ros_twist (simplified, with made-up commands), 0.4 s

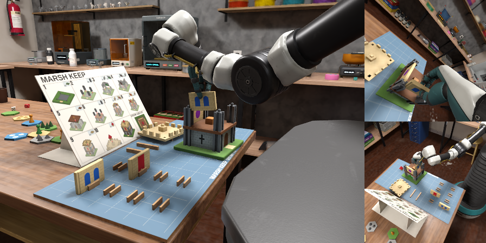R 547 -489 204, -14 -1 -99, 5 -100 1, 7, tips 15 36 124, 24 57 125, 6 58 125, -10 43 56, -22 42 51. Base. Camera 88 248 357, 57 -78 -27, -81 -59 0

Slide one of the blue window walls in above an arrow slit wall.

twist: {linear: {x: -0.013, y: -0.002, z: -0.013}, angular: {x: 0.02, y: -0.23, z: 0.00}}
gripper: {position: 0.000}
thumb: {thumb_x: 0.000, thumb_y: 0.000, thumb_z: 0.000}
index: {index_x: 0.000, index_y: 0.000, index_z: 0.000}
middle: {middle_x: 0.000, middle_y: 0.000, middle_z: 0.000}
ring: {ring_x: 0.000, ring_y: 0.000, ring_z: 0.000}
little: {little_x: 0.000, little_y: 0.000, little_z: 0.000}
cmd_vel: {linear: {x: 0.000, y: 0.000}, angular: {z: 0.000}}
